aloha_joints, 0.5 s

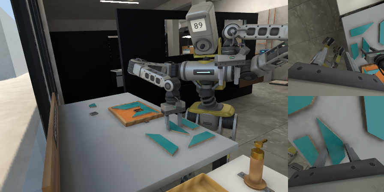R joints 104 24 -109 105 -81 74 -158, 403 -63 18, 0 -1 -100, 82 -57 0, 57. L joints 134 48 -97 122 128 -96 105, 300 160 225, 0 0 -100, 52 -85 0, 55. Torso joints 369. Base. Camera 1110 275 386, -79 -56 -25, -56 82 -8
[2.336, 0.837, -1.698, 2.122, 2.240, -1.684, 1.838, 0.50, 1.815, 0.425, -1.911, 1.830, -1.409, 1.295, -2.763, 0.51, 0.369, 0.000, 0.000, 0.000]

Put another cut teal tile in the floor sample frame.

[2.336, 0.837, -1.698, 2.123, 2.240, -1.684, 1.838, 0.50, 1.835, 0.430, -1.893, 1.832, -1.386, 1.317, -2.768, 0.36, 0.369, 0.000, 0.000, 0.000]
